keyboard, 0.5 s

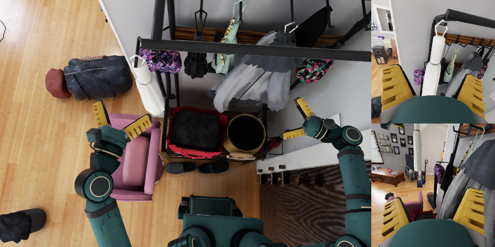R 346 816 221, -91 7 40, 37 -26 89, 87. L -150 607 185, 29 10 95, 96 1 -29, 87. Camera 1778, 0 97 24, 100 0 0

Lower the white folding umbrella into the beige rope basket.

L> d9 r10 w7 i2 l1
